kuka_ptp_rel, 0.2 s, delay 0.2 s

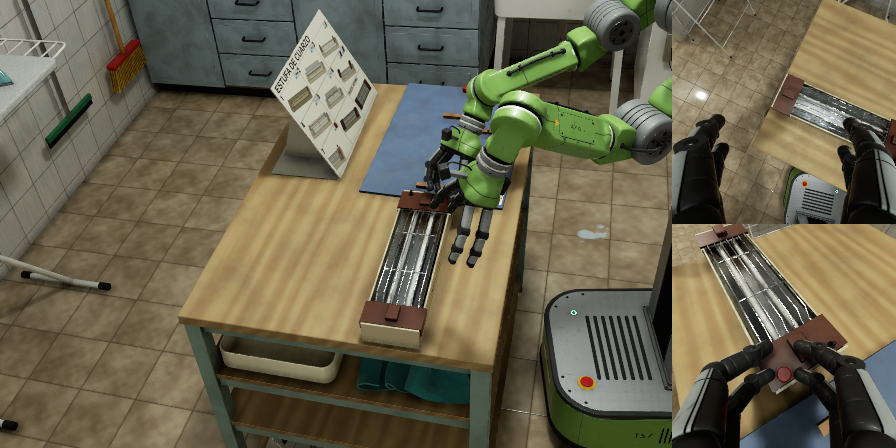R joints -19 -34 85 26 43 -51 57, 523 43 83, 43 51 -74, 76 -65 -1, 22, tips 18 -19 147, 18 19 146, -18 19 147, -18 -19 146. L joints 30 -26 81 67 49 -120 116, 504 400 274, 43 8 -90, 21 -98 1, 126, tips 18 74 147, 18 -74 147, -18 -74 147, -18 74 147. Torso joints 781. Base. Camera 527 1486 1246, 13 -75 -65, -99 -9 -10

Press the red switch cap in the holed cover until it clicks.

R: PTP_REL {A1 0.13, A2 -0.12, A3 0.17, A4 0.07, A5 0.08, A6 -0.19, A7 -0.02}
R: GRIP(25.3)
